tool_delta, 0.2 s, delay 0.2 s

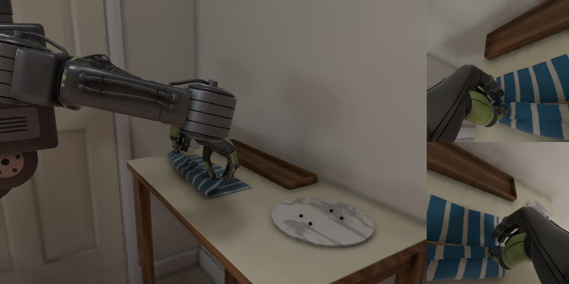R 15 352 908, 0 100 1, 99 0 11, 17, tips 15 30 124, 21 62 126, 4 62 125, -12 60 122, -28 66 109. L -111 351 1144, 0 100 1, -62 1 -79, 18, tips 15 -30 124, 21 -64 126, 4 -64 125, -12 -60 122, -28 -64 109. Base. Camera 396, 0 28 96, 100 0 0

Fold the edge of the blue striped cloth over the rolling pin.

R504508495500500500504t500498500i500502500m500502500r500505500l501501500 L504491495500500500502t500501500i500499499m500499500r500495500l500497500 B500500500
